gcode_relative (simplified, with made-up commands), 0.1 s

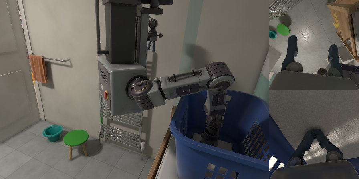R 362 -290 930, 0 0 -100, 71 -71 0, 0. L 353 369 1324, 0 0 -100, 0 -100 0, 72. Base. Camera -225 -748 1517, 35 85 -39, 93 -36 4

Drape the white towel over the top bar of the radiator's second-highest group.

T1 G91 G1 X0.0 Y0.0 Z1.5 A0.0 B0.0 C0.0 S0.1
